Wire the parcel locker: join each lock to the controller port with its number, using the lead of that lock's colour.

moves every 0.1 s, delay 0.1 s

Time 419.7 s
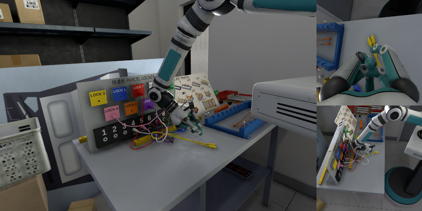C515 R537582414569571482432571519025t500516623i515495647m485479575r512485597l485494647e544460380

Rt500512479
Rt500512480
Rt500511483
R504500499500500501500
R514505497501500504500
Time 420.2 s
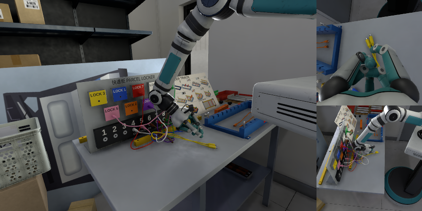C515 R537583413568571481432571520025t500516622i515495647m485479575r512485598l485494647e544461381

R524510495502500506500t500511482
R528514493503501506500t500511481
R525516493502501506500t500512479
R516516496
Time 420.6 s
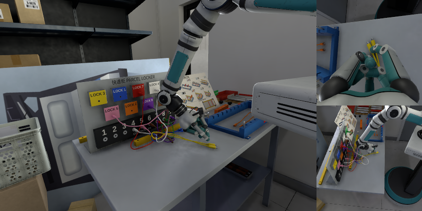C515 R545588412563576483427565522025t500516623i515495647m485479575r512485597l485494647e548456382

R508512499501498501500t500511483
R505506504501490500500
R504502507500482500500i503502501
R502502508500479500500t500511482i504503502
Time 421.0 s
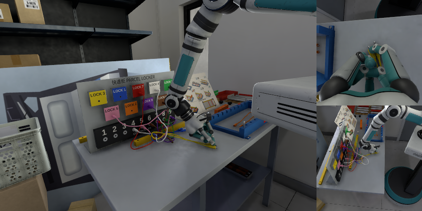C515 R550593413562578489424563515025t500516622i514494646m485479575r512485597l485494647e548456383

R501503507500478500500t500512481i504504501
R501503507500478500500t500512479i502506500
R501503507501480501500t500512480i499508499
R500500504501488501500t500511483i497502499
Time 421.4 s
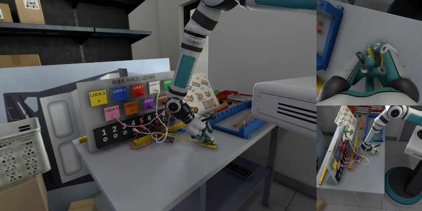C515 R550594416563577507423563492025t500517621i519496648m485479575r512485598l485494647e546455380

R501500501i493501497
Ri490500496
Rt500511482i490499496
R501499499500500500500t500511480i496498498
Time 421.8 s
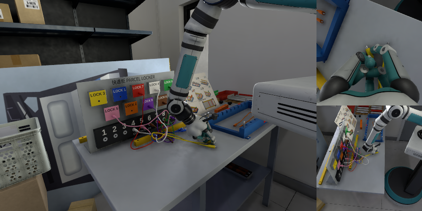C515 R550595418561578514424563484025t500516622i514496646m485479575r512485598l485494647e546454379

Ri502499501l500501500
Rt500512480i507499503l501501499
Rt500511483i509499504
Ri504500502
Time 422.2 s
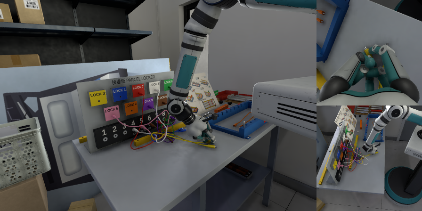C515 R550595418561578514424563484025t500516621i513495646m485479575r512485597l484495647e545454379

Ri500501500
Rt500511482
Rt500512481
Rt500512479i499500499
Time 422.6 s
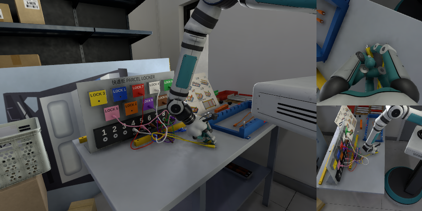C515 R550595418561578514424563484025t500516622i517495648m485479575r512485597l485496646e545454379

Rt500512480
Rt500511483
hold
hold
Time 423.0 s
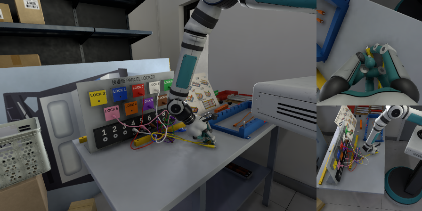C515 R550595418561578514424563484025t500516621i516495647m485479575r512485597l485496646e545454379

hold
Rt500511480
Rt500512479
hold
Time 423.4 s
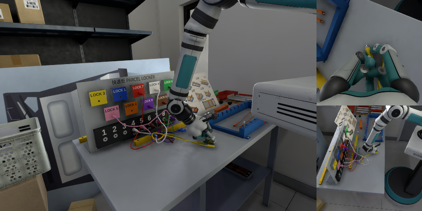C515 R550594418561578514424563484025t500516622i516495647m485479575r512485597l485496646e545454379

Rt500511482
Rt500511483
hold
R501499499500500499500
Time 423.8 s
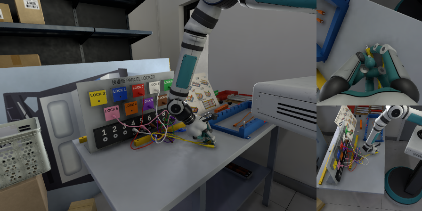C515 R550595418561578514424563484025t500516622i516495647m485479575r512485597l485496646e545454379

R499499497502498492500t500512480
R498499495504496484500
R498501496503496487500t500512480
R499503498t500511483
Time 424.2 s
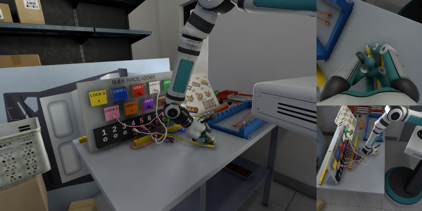C515 R549594417570569518433572484025t500517621i516495647m485479575r512485597l485496646e541459377

R501502500500500499500
hold
Rt500511482
Rt500512481
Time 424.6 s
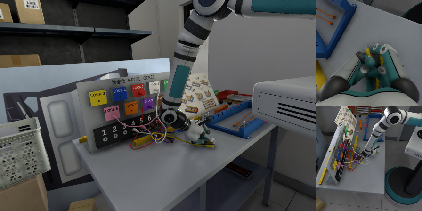C515 R549595416573566520436575484025t500516622i516495647m485479575r512485597l485496646e540462376

Rt500512479i492503499l508502499
Rt500512480i487504494l513504494
Rt500511483i486504493l514504493
Ri483505489l517505489
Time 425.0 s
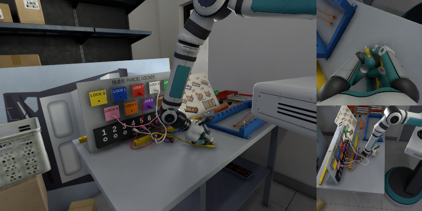C515 R549595417573566519436575484025t500516621i513496647m485479575r512485597l488497646e540462377

Rt500511482i484504490
hold
Rt500512481l516504490
Rt500512479
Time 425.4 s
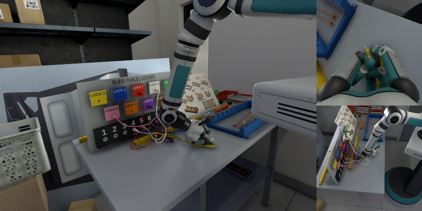C515 R549595417573566520436575484025t500516621i512497646m485479575r512485597l489497646e540462376

Rt500512480
hold
hold
R503488500
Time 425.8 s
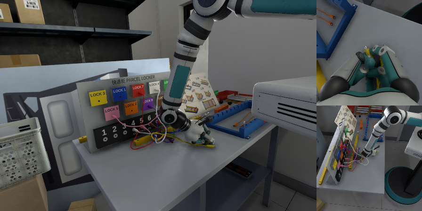C515 R549595417573566519436575484025t500517620i512497646m485479575r512485597l489497646e540462377

R505474500500498501500
R503462499497492503500
R498457498494484506500
R487464496493477507500
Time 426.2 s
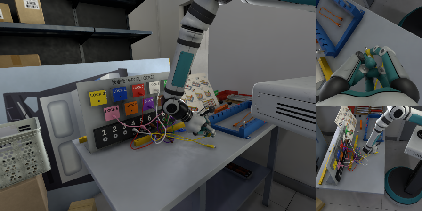C515 R550583417569569524436573475025t500516621i513499646m485479575r512485597l489499645e543452374

R478474494492473507500
R474481494492471507500
R475484495492471507500
R477486495492470507500
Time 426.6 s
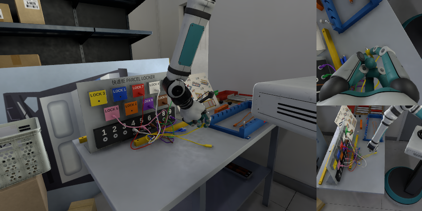C515 R539572415547579539446561442025t500516621i513499646m485479575r512485597l489499645e549434364

R477487496492470506500
R477487496492470506500
R477488496493470506500
R478489495495469505500
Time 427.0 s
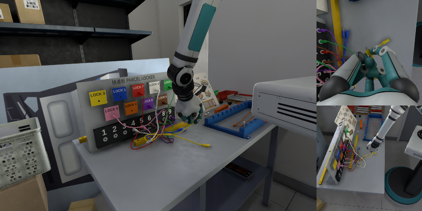C515 R526566413517588544480547414025t500517620i513499646m485479575r512485597l489499645e558423357

R478490495495469505500
R478490495495469505500
R479491495497469505500
R479492493498469505500
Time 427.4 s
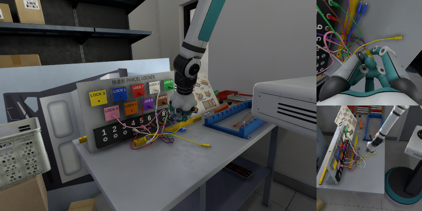C515 R516563410493591541515542410025t500516622i513499646m485479575r512485597l489499645e563419355

R478493493498469505500
R478494492499468505500
R478495492499468505500
R478496491500469505500
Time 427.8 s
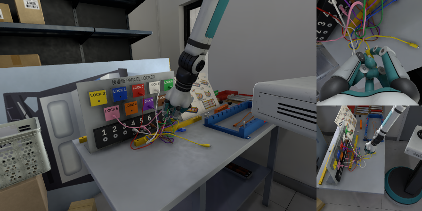C515 R506561407470591530553542426025t500517621i513499646m485479575r512485597l489500645e566417355

R478496491501470505500
R477497490501470506500
R477499490502470507500
R475502492502470507500
